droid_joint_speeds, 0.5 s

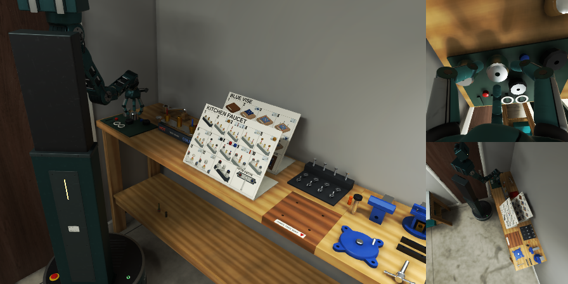R joints 23 21 81 20 -68 149, 538 -152 55, 0 1 -100, -99 -11 0, 58, tips 0 -37 152, 32 19 153, -32 19 152. Torso joints 833. Base. Camera -1285 -526 791, 89 -6 -45, -4 -100 5

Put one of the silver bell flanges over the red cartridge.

[0.00, 0.00, -0.06, 0.01, 0.06, -0.02, 0.63, 0.000, 0.004, 0.000, -0.007, -0.003, 0.000, 0.004, -0.003, 0.000, 0.000, 0.000, 0.000, 0.000]
